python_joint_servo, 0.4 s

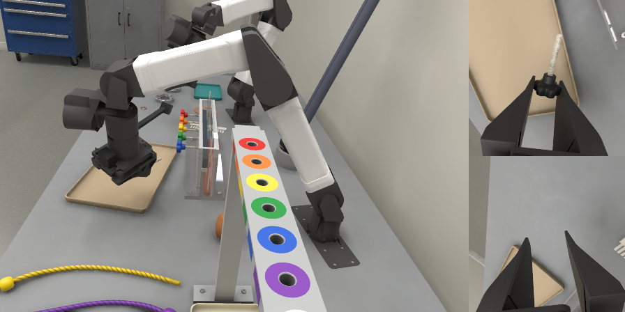R joints 18 -22 129 50 99 -94, 339 -286 126, 44 -3 -90, -85 -34 -40, 42. L joints 15 33 77 67 72 53, 424 114 73, -4 -31 -95, -62 75 -22, 28. Camera 471 832 510, -29 -83 -48, -96 28 11
right.servo_j([0.307, -0.392, 2.244, 0.865, 1.735, -1.638])
right.gripper.move(0.042)
left.servo_j([0.258, 0.578, 1.340, 1.175, 1.254, 0.931])
left.gripper.move(0.028)

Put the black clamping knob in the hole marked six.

left.servo_j([0.260, 0.609, 1.276, 1.258, 1.184, 0.666])
left.gripper.move(0.018)
